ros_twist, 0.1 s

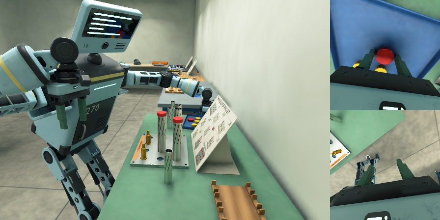R 342 -387 316, 0 1 -100, -1 -100 -1, 65. L 543 595 19, 0 1 -100, 20 -98 -1, 58. Base. Camera 836 -837 542, -37 88 -29, 92 39 2

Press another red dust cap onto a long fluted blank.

right_twist: {linear: {x: 0.000, y: 0.000, z: 0.000}, angular: {x: 0.00, y: 0.00, z: 0.00}}
right_gripper: {position: 0.065}
left_twist: {linear: {x: 0.000, y: 0.000, z: 0.000}, angular: {x: 0.00, y: 0.00, z: 0.00}}
left_gripper: {position: 0.018}
cmd_vel: {linear: {x: 0.000, y: 0.000}, angular: {z: 0.00}}
